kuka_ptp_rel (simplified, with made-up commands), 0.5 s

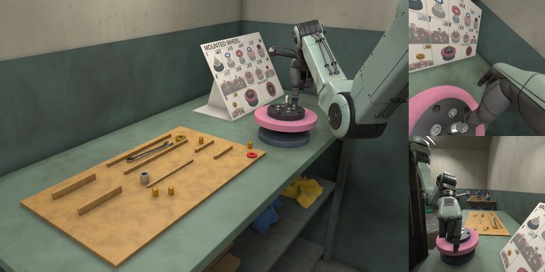R joints 28 29 88 -15 -80 21, 666 -357 120, 3 -3 -100, 62 -78 4, 56, tips 20 6 149, 20 110 150, 8 53 90, -13 49 79. Torso joints 693. Base. Camera -116 556 493, 75 -52 -41, -57 -83 0

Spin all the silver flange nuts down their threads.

PTP_REL {A1 -1.11, A2 -2.25, A3 3.56, A4 -0.63, A5 -1.63, A6 0.58}
GRIP(64.9)
SET_thumb({thumb_x 1.1, thumb_y -5.0, thumb_z -0.8})
